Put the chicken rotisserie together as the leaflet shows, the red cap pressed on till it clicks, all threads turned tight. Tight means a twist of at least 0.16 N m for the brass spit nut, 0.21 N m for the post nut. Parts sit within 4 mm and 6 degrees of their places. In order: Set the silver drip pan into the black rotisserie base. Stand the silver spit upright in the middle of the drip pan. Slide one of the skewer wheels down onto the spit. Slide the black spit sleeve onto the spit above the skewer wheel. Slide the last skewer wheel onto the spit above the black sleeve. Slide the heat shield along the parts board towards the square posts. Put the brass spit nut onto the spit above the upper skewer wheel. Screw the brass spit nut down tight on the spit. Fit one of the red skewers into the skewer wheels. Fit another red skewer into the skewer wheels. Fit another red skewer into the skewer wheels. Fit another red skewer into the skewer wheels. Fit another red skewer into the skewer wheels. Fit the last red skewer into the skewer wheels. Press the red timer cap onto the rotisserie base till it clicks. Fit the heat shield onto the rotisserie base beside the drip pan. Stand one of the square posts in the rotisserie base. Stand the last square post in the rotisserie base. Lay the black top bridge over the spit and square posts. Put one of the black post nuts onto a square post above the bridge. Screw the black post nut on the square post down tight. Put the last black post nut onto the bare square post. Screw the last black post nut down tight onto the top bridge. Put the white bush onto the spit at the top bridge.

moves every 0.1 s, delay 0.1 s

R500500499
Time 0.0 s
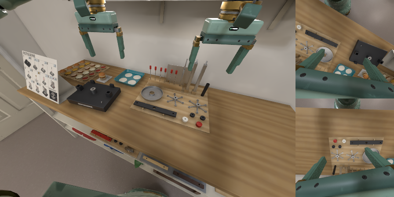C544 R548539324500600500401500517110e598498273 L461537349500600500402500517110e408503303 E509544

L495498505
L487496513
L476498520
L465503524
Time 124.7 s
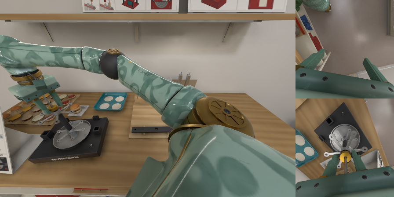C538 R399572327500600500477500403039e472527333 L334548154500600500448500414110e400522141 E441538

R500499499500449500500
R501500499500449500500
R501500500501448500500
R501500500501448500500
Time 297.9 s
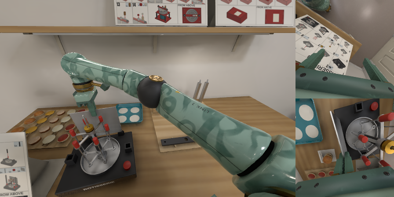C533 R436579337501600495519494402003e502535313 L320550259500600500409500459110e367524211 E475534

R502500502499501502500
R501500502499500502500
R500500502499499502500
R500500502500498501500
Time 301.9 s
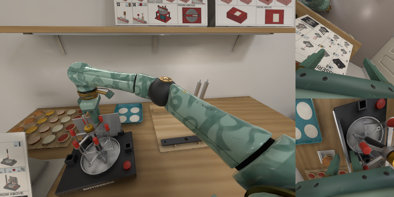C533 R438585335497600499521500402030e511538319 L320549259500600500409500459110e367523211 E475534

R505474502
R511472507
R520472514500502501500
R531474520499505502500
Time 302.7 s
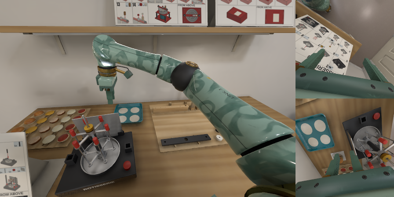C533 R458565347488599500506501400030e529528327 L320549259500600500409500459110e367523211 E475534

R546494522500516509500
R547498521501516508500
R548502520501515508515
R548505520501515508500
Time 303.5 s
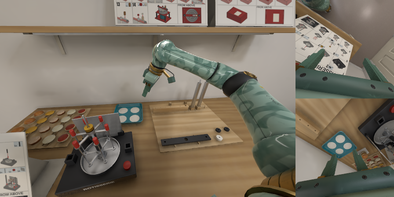C533 R498567365466593516459500409045e577537328 L320549259500600500409500459110e367523211 E475534

R547514518504516507500
R547515517505516507500
R547516516505515507500
R548518516506515507500
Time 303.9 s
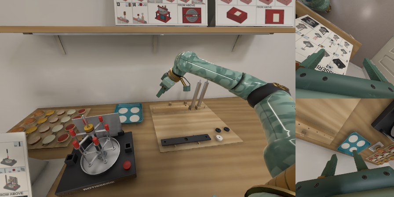C533 R519573373461587530439500421045e596543318 L320549259500600500409500459110e367523211 E475534

R548519517506516506500
R547519516506516506500
R547520516507516506500
R547521516507516505500
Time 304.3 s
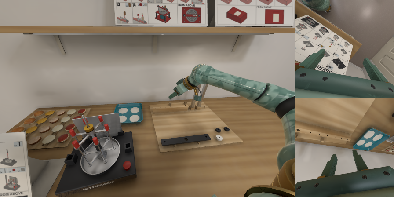C533 R539581380462580547422500437045e611546306 L320549259500600500409500459110e367523211 E475534

R547522516507516505500
R547522516508515504500
R547522516508515504500
R546523515508516504500
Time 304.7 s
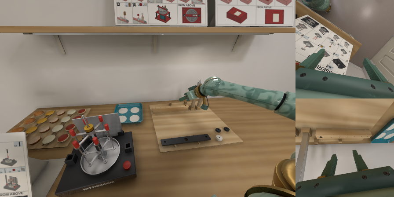C533 R559591387469571563410500456045e619545295 L320549259500600500409500459110e367524211 E475534

R546524516509516503500
R546525517509516502500
R543524517508514502500
R538522518506511502500
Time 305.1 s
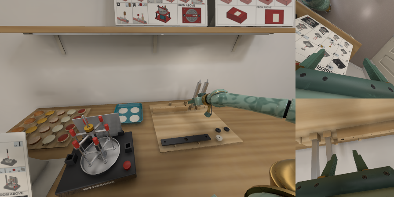C533 R579602394483561577402500478045e621545291 L320549259500600500409500459110e367524211 E475534

R529517517504508501500
R519512514
R511507510
hold
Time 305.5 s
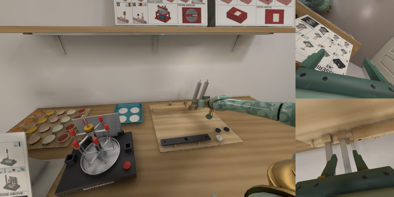C533 R590609400489557581401499487045e620547293 L320549259500600500409500459110e367524211 E475534

hold
hold
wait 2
R499500500
hold
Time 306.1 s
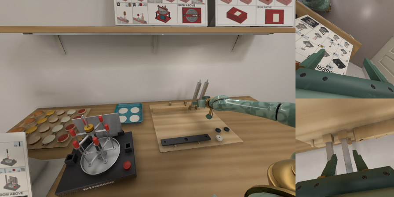C533 R591609401489557581401499487045e619548294 L320549259500600500409500459110e367524211 E475534

hold
hold
R499505506
R498510514
R497513517
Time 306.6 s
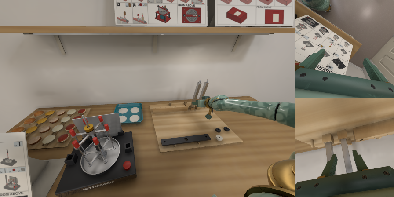C533 R590610402489557581401499487045e619549295 L320549259500600500409500459110e367524211 E475534

R497512517e487508517
R497509515
R498505512501501500500
R500504505
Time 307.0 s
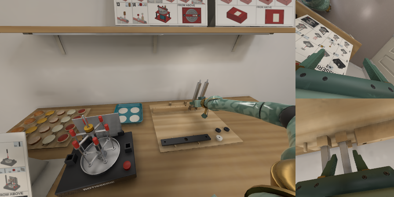C533 R589615410489557581401499487045e613553302 L320549259500600500409500459110e367524211 E475534

hold
R500500500
R500500500500500500460
R500500500500500500460
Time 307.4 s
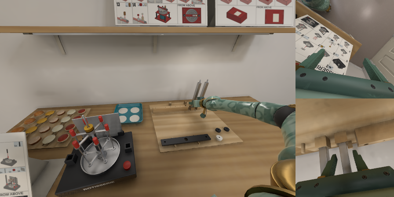C533 R589616411490557581401499488045e612554303 L320549259500600500409500459110e367524211 E475534

R500499499500500500473
hold
hold
hold
R501490500
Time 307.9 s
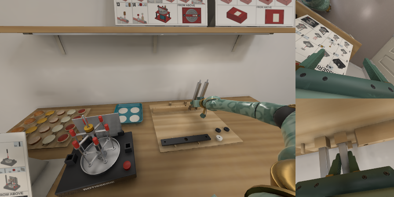C533 R589617411490557581401499488019e612554303 L320549259500600500409500459110e367524211 E475534

R501480500
R501472499
R501470499
R501470500
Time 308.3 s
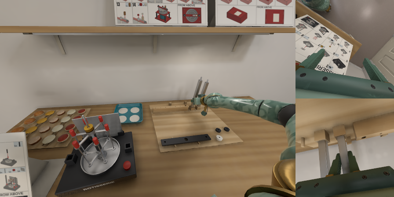C533 R589610411490557581401499488020e614551301 L320549259500600500409500459110e367524211 E475534

R497471498500499500500
R488477490500498500500
R476483480500495500500
R466487472500490500500
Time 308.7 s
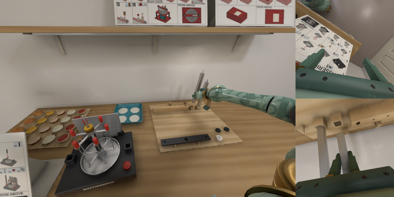C533 R587598409489558581401500487020e616548298 L320549259500600500409500459110e367524211 E475534

R460490468500484501500
R457492467500481501500
R456492466500481501500
R456493466500481500500
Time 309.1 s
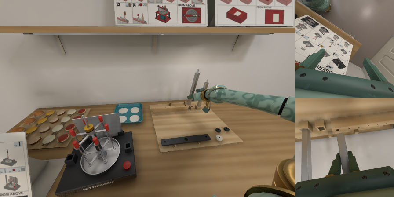C533 R571594397473557577406500467020e620545293 L320549259500600500409500459110e367524211 E475534

R456494466500481500500
R456495466500481501500
R456495465500481501500
R456496465500481501500
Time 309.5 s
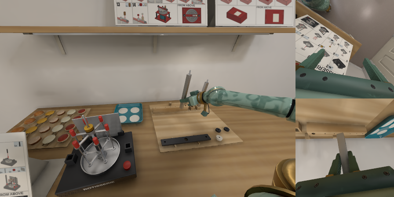C533 R552591383453557567418500443020e622544290 L320550259500600500409500459110e367524211 E475534

R456496465500481500500
R456496465500480500500
R456497465499480501500
R456498465499481501500
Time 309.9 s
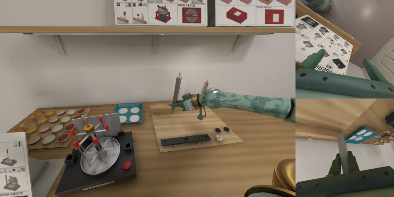C533 R534589368437557552437500422020e621544291 L320549259500600500409500459110e367524211 E475534

R457498464500481501500
R457498464500481500500
R458499464500481500500e486504520
R458500465500481501500
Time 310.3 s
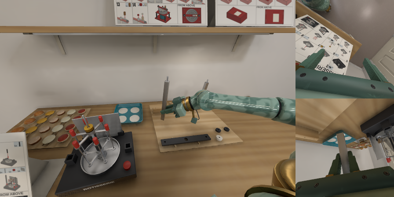C533 R515589353424557532461500408020e618547297 L320549259500600500409500459110e367524211 E475534

R459499465500482501500
R459501465499482500500
R459502465500481500500
R459503466500481501500
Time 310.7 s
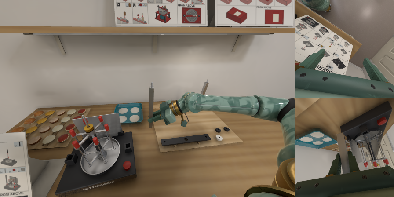C533 R497589338419557510487500401020e610550307 L320550259500600500409500459110e367524211 E475534

R461504466500482501500e467509525
R464507468500484500500
R467507472500487500500
R474507479500493500500
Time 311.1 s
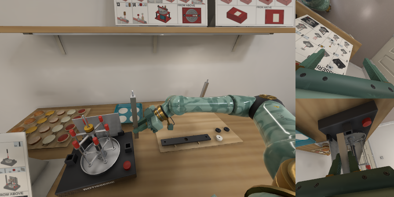C533 R480592324419557488514500401020e596554318 L320550259500600500409500459110e367524211 E475534

R483506487
R493503494500500501500
R499500498
hold
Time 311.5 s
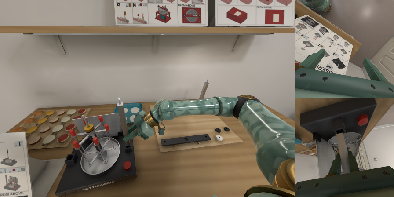C533 R472595318420557483521500402020e589557322 L320550259500600500409500459110e367524211 E475534

hold
R499503499503500498500
R498506498506500496500
R499506498505501497500
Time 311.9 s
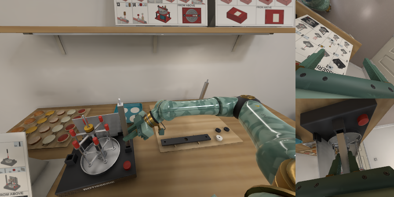C533 R472595318420558484521501402020e588557322 L320550259500600500409500459110e367524211 E475534

R500505499
R500503498500500500500
R500501498
R499502497
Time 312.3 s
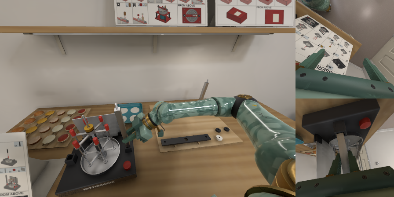C533 R471597318421560487520505402020e587557323 L320550259500600500409500459110e367524211 E475534

R498500497
R499500498499500501500
R500500499498500502500
R501501500497500502500
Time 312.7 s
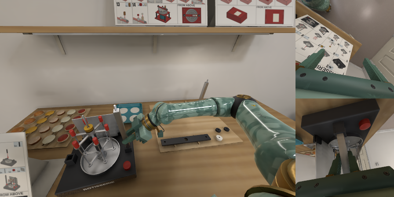C533 R471598317422561487520505402020e586557323 L320550259500600500409500459110e367524211 E475534

R501501501496500502500
R501501501
hold
hold
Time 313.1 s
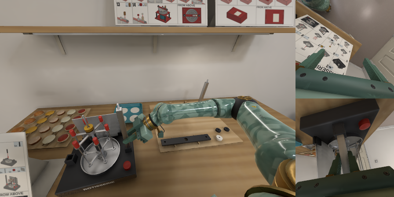C533 R471599318420558485520501402020e587558322 L320550259500600500409500459110e367524211 E475534

hold
R501508500499500501500
R502516501498500502500
R501516501
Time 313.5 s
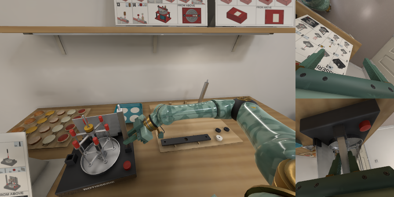C533 R472601318420558484520501402020e587559322 L320550259500600500409500459110e367524211 E475534

R501511500
R501505499
R501501500
hold
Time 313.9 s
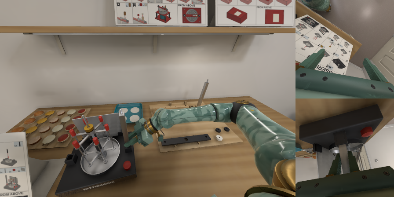C533 R472605318419557484520500402020e588562321 L320550259500600500409500459110e367524211 E475534

hold
R500500500500500500525
hold
hold
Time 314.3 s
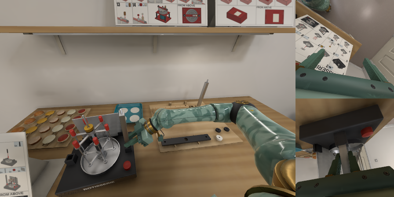C533 R472606318419557483520500402037e588562321 L320550259500600500409500459110e367524211 E475534

hold
R506496500
R514490502
R523485506
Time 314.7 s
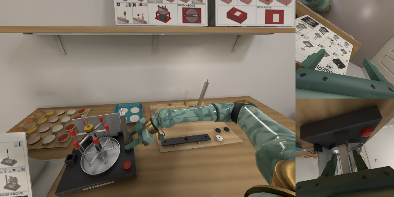C533 R473605318419557484520500402045e589562320 L320550259500600500409500459110e367524211 E475534

R528484509
R533489515500503499500
R536497523500508499500
R539502529500512499500
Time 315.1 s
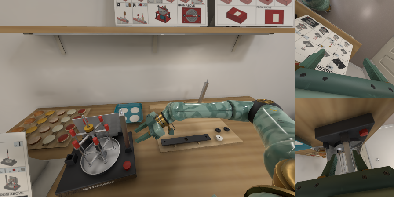C533 R486599324419557487516500401045e599557315 L320550259500600500409500459110e367524211 E475534

R540503531500515499500
R540503530500517498500
R541503530500518498500
R541503530500518498500
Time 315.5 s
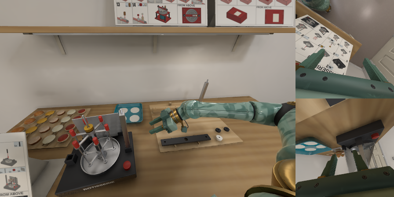C533 R503601337419559505493500400045e611553305 L320550259500600500409500459110e367524211 E475534

R541503530500518498500
R542503529499518498500
R542502529499518498500
R542502529500518498500
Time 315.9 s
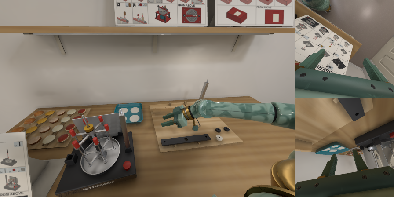C533 R521602349425561525467499406045e618548296 L320550259500600500409500459110e367524211 E475534

R543503529500518498500
R544503529499518498500
R543502528499518498500
R543502528499518498500
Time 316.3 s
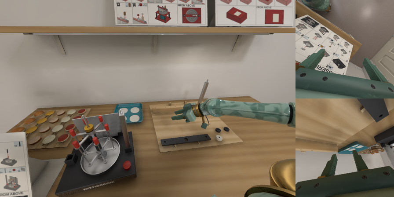C533 R540603362436564543443499418045e622544289 L320550259500600500409500459110e367524211 E475534

R544502528499518498500
R544502527499517499500
R545502528499518499500
R544502528499518499500
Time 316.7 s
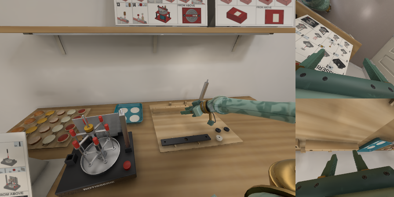C533 R559604374451566557424499435045e624542286 L320550259500600500409500459110e367524211 E475534

R544503527498518498500
R544503527498518498500
R544502527499518499500
R544502528499518499500
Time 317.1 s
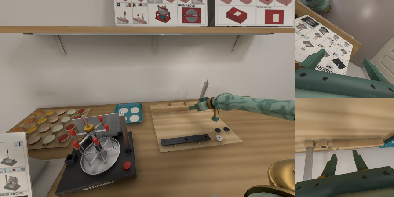C533 R578606386468568566410499457045e623542287 L320550259500600500409500459110e367524211 E475534

R543503528498518499500
R540503527498516499500
R537503526499514499500
R530503523499510500500
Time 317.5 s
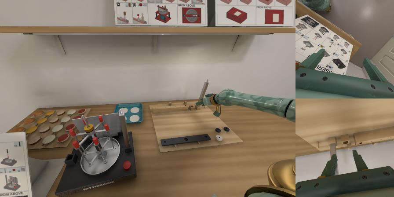C533 R596607397486570570402499481045e621545291 L320550259500600500409500459110e367524211 E475534

R521502517500505500500
R512501510e496502508
R505500504e498498505
hold
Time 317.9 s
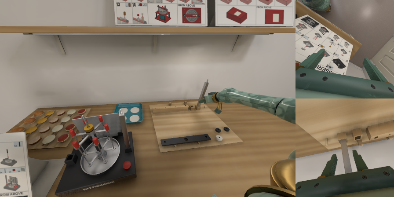C533 R604608404491570570401499488045e618548296 L320550259500600500409500459110e367524211 E475534

hold
hold
hold
R499506506
R498513512
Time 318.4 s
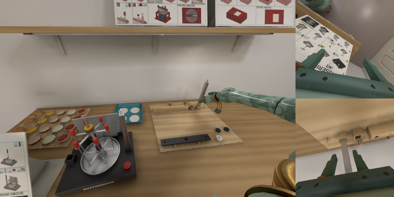C533 R604608404491570570401499488045e618547296 L320550259500600500409500459110e367524211 E475534

R497516516
R498515516
R498513513
R499510509
